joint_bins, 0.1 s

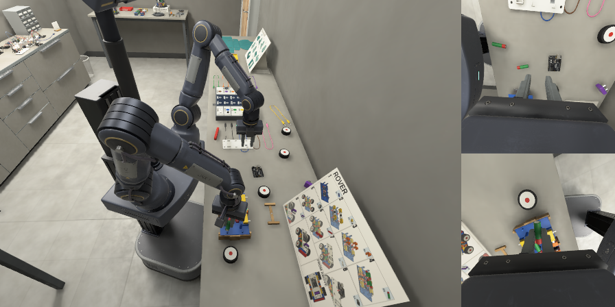R joints -20 24 -12 118 -26 44 -62, 388 -179 132, 2 -5 -100, -100 -2 -2, 13. L joints 2 12 14 119 -27 57 -43, 362 191 191, 0 0 -100, 95 32 0, 30. Torso joints 524. Base. Camera 467 -528 853, -17 68 -71, 96 29 4

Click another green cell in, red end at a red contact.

125 132 136 127 131 129 122 0 128 128 128 128 128 128 128 69 128 128 128 128
